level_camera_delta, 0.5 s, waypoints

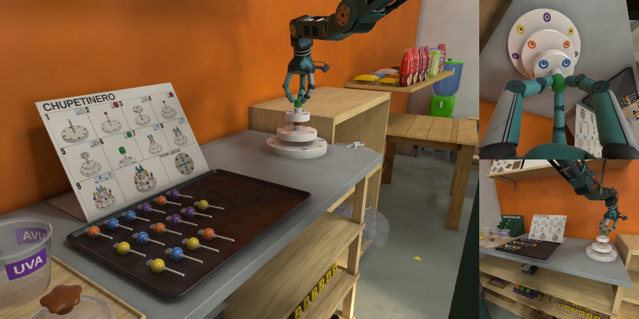R 207 232 1313, -9 96 -26, -33 -27 -90, 24, tips 0 -21 152, 17 10 152, -18 10 152. Base. Camera 1237, 0 33 94, 100 1 0

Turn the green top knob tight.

R501501499500558501483t500514493i484491491m517490490 B500500500
